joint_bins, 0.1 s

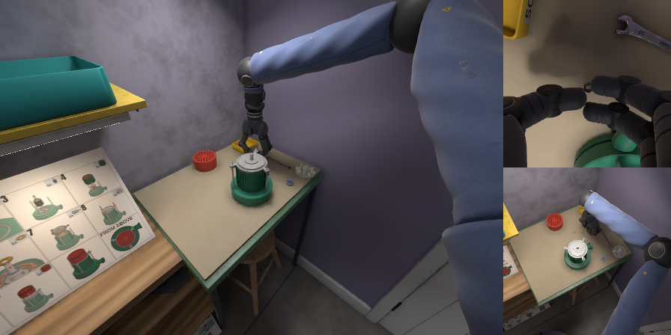R joints 119 21 -126 88 -67 28 -84, 863 -136 59, -1 -1 -100, -54 -84 1, 0, tips 0 -12 158, 15 13 161, -15 7 158. Torso joints 524. Base. Head -8 36. Camera 144 -17 534, 79 -12 -60, -15 -99 0

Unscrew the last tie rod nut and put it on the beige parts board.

125 128 129 128 128 125 135 0 128 128 128 128 128 128 128 128 128 128 128 128 128 128 128
